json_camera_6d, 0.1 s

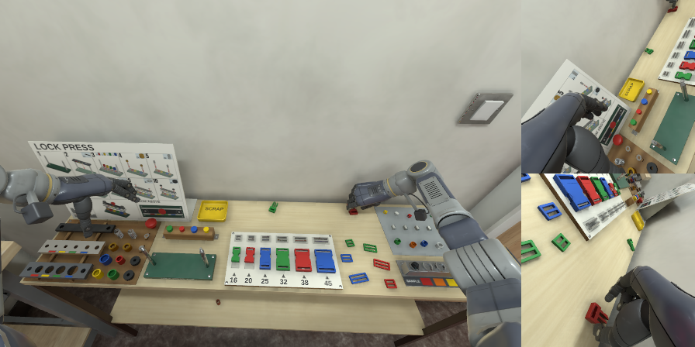R 341 121 795, -3 47 88, -100 5 -6, 22, tips 15 21 125, 15 72 126, 6 44 74, -10 40 66, -22 39 59. L -348 95 526, 0 71 70, -54 59 -60, 96, tips 15 12 123, 21 -106 124, 4 -106 125, -13 -107 122, -28 -104 102. Base. Camera 1481, 0 -71 -70
{"right": {"position": [0.341, 0.121, 0.795], "rotation": [0.074, 0.883, -0.463, -0.997, 0.052, -0.061], "gripper": 0.022, "thumb": [0.015, 0.021, 0.125], "index": [0.015, 0.072, 0.126], "middle": [0.006, 0.044, 0.074], "ring": [-0.010, 0.040, 0.066], "little": [-0.022, 0.039, 0.059]}, "left": {"position": [-0.348, 0.095, 0.526], "rotation": [0.843, 0.375, -0.386, -0.538, 0.591, -0.601], "gripper": 0.096, "thumb": [0.015, 0.012, 0.123], "index": [0.021, -0.106, 0.124], "middle": [0.004, -0.106, 0.125], "ring": [-0.013, -0.107, 0.122], "little": [-0.028, -0.104, 0.102]}, "base": [0.000, 0.000, 0.000]}

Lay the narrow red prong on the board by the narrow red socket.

{"right": {"position": [0.341, 0.126, 0.800], "rotation": [0.078, 0.883, -0.464, -0.996, 0.055, -0.063], "gripper": 0.022, "thumb": [0.015, 0.021, 0.125], "index": [0.015, 0.073, 0.126], "middle": [0.006, 0.044, 0.074], "ring": [-0.010, 0.040, 0.065], "little": [-0.021, 0.039, 0.060]}, "left": {"position": [-0.348, 0.095, 0.526], "rotation": [0.843, 0.375, -0.386, -0.538, 0.591, -0.601], "gripper": 0.096, "thumb": [0.015, 0.012, 0.123], "index": [0.021, -0.106, 0.124], "middle": [0.004, -0.106, 0.125], "ring": [-0.013, -0.107, 0.122], "little": [-0.028, -0.104, 0.102]}, "base": [0.000, 0.000, 0.000]}
